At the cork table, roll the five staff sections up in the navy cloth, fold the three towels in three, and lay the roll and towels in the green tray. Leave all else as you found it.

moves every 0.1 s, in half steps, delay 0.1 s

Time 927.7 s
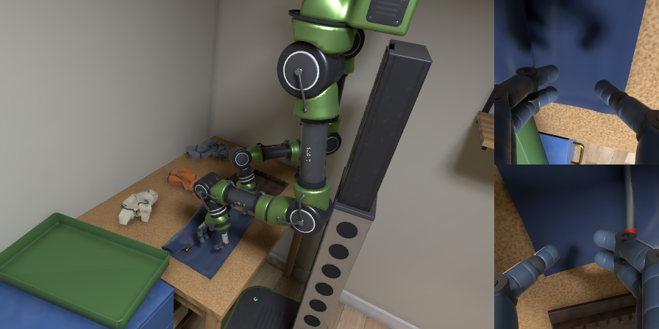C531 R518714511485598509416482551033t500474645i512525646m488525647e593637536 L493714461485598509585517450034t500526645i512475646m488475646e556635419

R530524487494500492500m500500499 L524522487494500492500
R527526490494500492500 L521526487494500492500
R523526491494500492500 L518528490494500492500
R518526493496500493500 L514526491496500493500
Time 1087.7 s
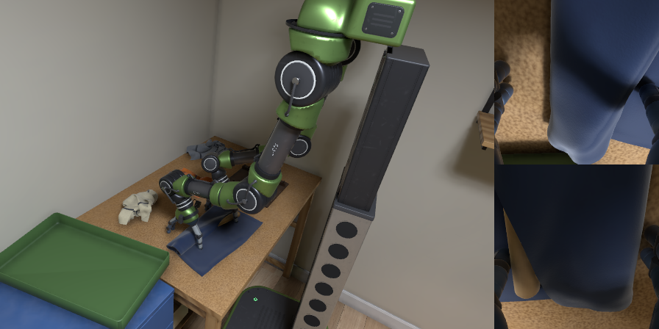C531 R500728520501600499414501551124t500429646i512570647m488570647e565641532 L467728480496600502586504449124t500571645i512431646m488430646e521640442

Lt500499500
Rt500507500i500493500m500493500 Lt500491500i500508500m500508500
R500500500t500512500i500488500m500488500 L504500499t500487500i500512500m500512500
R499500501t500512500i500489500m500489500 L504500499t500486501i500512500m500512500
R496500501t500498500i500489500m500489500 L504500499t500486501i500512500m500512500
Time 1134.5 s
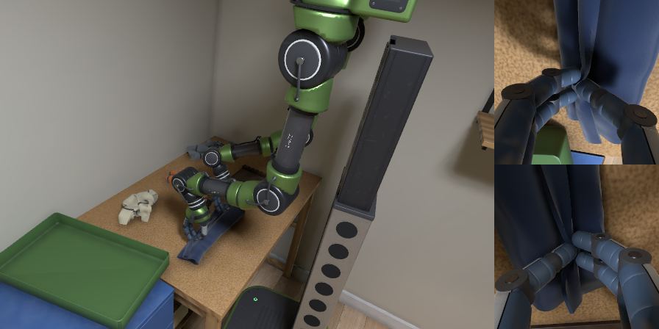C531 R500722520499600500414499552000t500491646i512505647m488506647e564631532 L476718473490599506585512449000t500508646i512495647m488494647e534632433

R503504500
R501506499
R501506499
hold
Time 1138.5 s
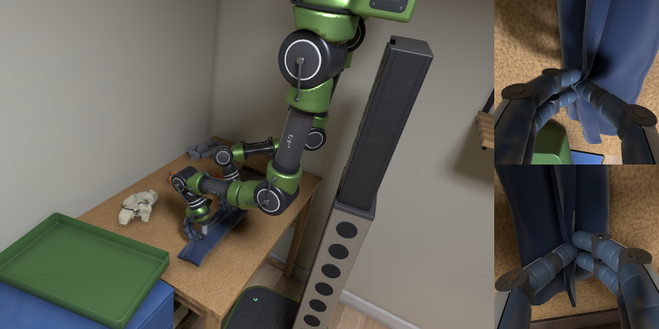C531 R504718517492600505415490551000t500492646i512505647m488506647e575632532 L475719473492599506585510449000t500508646i512495647m488494647e533632434

R499512501 L499510501
R503508500499500499500 L501506501499500499500
hold
hold
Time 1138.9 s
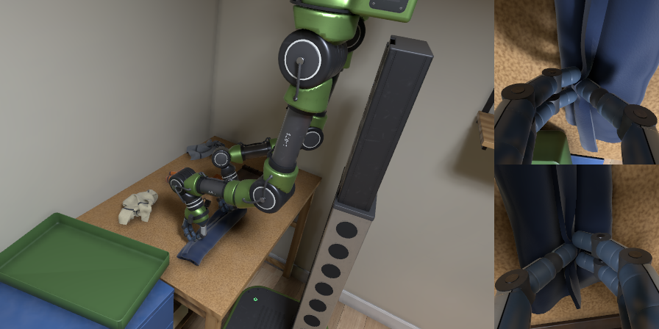C531 R504720517492600504415491552000t500492646i512505647m488506647e574632532 L475720473493600505585509449000t500508646i512495647m488494647e531632435

L501500499
hold
hold
Rt500521489i500484492m500485492 L501502499501500501500t500478488i500515492m500515492
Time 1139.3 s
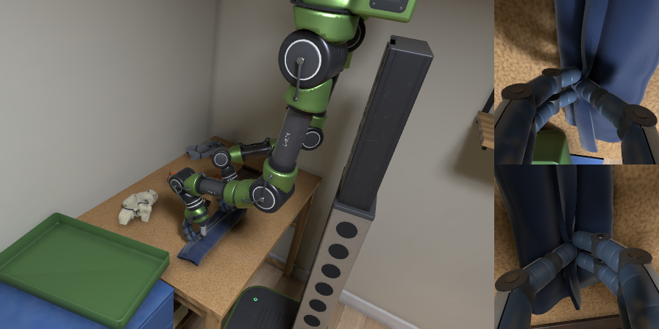C531 R504720517493600504415492551000t500492646i512505647m488506647e574632532 L475720473493600505585508449000t500508646i512495647m488494647e531632435

R503502500501500501500t500503496i500502497m500501497 Lt500497495i500498497m500499497
Rt500482499i500519499m500519499 Lt500518499i500481499m500481499
R499502501503500503500t500476500i500525500m500524500 L499502501500500503500t500524500i500475500m500476500
R496502501t500472501i500526501m500525501 L497502503501500504500t500528501i500474501m500475501
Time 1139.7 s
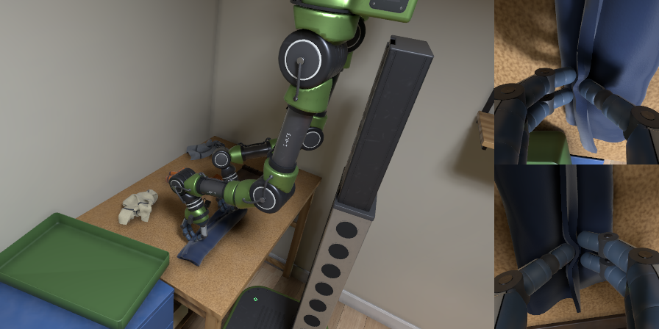C531 R504720517492600504415491551013t500484644i512514646m488515646e574632532 L475720473493600505585509449013t500516644i512486646m488485646e531632435

R494502503t500479500i500515500m500514500 L496502504t500522500i500485500m500486500
R496502504500500503500t500485499i500506500m500506500 L496504504t500518500i500494500m500494500
R494500506m500501500 L496504504501500501500t500513500m500499500
R492500506501500504500 L493504504
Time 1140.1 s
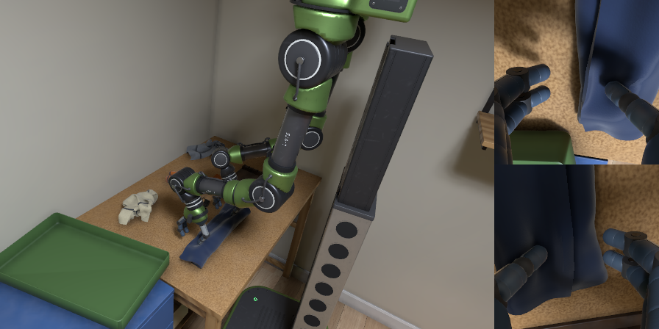C531 R503721518491599505415490551054t500462644i512533647m488533647e573632532 L474720474491599506585510449054t500538644i512467646m488467647e531632435

R487500507t500496501 L492504506503500503500t500506501
R486498509503500503500t500499501 L489502506t500503501
R483498511t500500501 L487502507501500504500t500501501
R482498513503500503500t500502501 L484502510501500504500t500499501
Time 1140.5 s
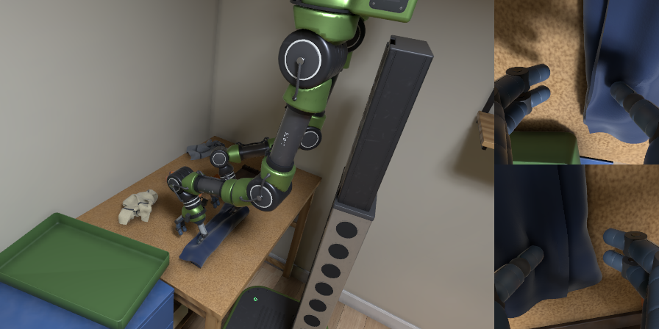C531 R501721519489599506415488551057t500459645i512533647m488533647e572632532 L471720476490599507585512449058t500542645i512467647m488467647e529632436

R479498513t500503501 L482502513t500497501
R479498513t500504501 L479504513t500496501
R479498513t500504500 L480504511501500501500t500495501
R480500511t500504500 L482506510t500495500
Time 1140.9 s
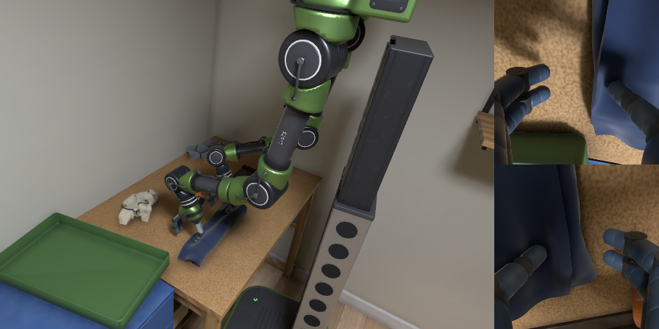C531 R497720522489599507415487551054t500462646i512533647m488533647e569631532 L468721477489599507585513449055t500539646i512467647m488467647e527631438

R483500511 L483506511t500495500
R484500510 L484508510t500496500
R487500507 L490510507t500496500
R493500504 L493510504
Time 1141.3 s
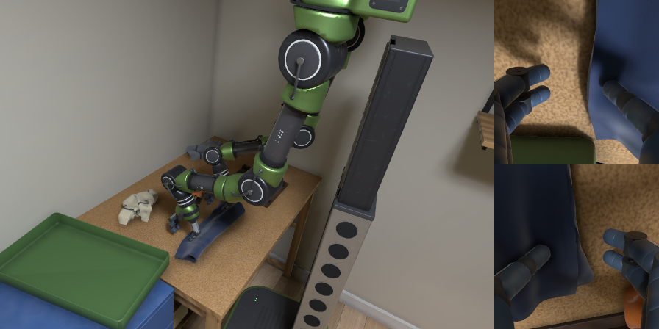C531 R494720524488599507415487551051t500465646i512533647m488533647e566631532 L465722479489599507585513449050t500534646i512467647m488467647e523630440

R496500501 L497510503
R499500501t500501499 Lt500501500
Lt500502500
Lt500502500
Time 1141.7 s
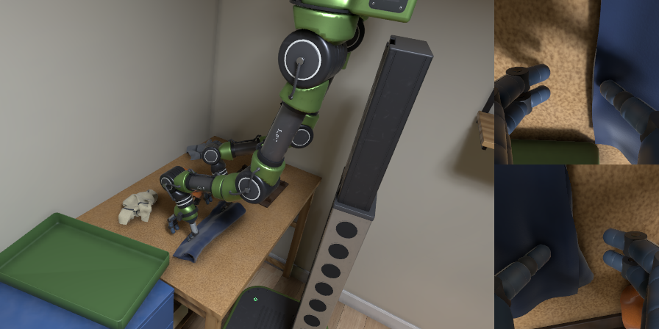C531 R493721524489599507415487551050t500466645i512533647m488533647e564631532 L464723480489599507585513449048t500532646i512467647m488467647e521630442

Lt500502500
hold
Rt500499501 Lt500502500
hold
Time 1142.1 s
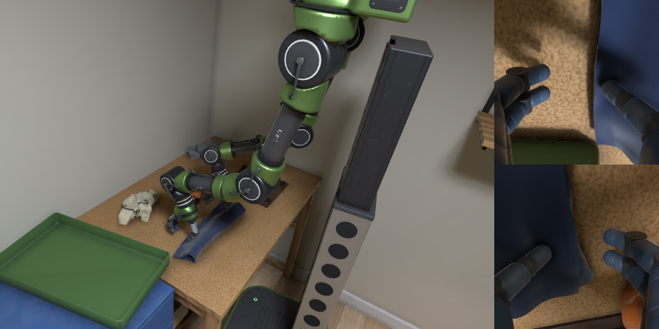C531 R493721524488599507415487551050t500466645i512533647m488533647e564631532 L464723480489599507585514449050t500534646i512467647m488467647e521630442

R500498500t500493500i500507500m500507500 L503498500t500508500i500494500m500494500
R499494499t500483500i500515500m500515500 L501492501t500518499i500485500m500485500
R497490497500500503500t500472499i500522500m500522500 L501486504501500501500t500529498i500478500m500478500
R496486499t500472499i500525500m500525500 L499478504t500536496i500475500m500475500
